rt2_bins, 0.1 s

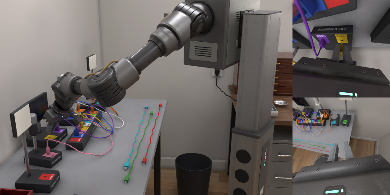R 539 -270 344, 46 54 -71, 77 -64 0, 20. L 576 514 76, 57 4 -82, -8 100 -1, 12. Base. Camera -517 1302 625, 57 -76 -31, -81 -59 -2

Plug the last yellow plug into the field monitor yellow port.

0 128 128 128 128 128 128 209 128 128 126 128 128 128 255 128 128 128
